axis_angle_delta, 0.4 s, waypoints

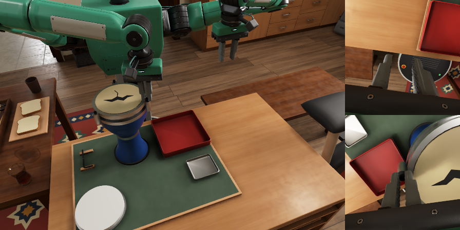R 522 44 298, 0 0 -100, -22 -98 0, 9. L 422 350 334, 0 1 -100, 7 -100 -1, 32. Base. Camera 1113 7 753, -72 14 -68, 23 97 -4

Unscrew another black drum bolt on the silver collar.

right position: -0.1 -0.1 0.0; rotation: 0.01 0.00 1.00 52.1; gripper: 0.0
left position: 0.0 0.0 0.0
base: 0.0 0.0 0.0
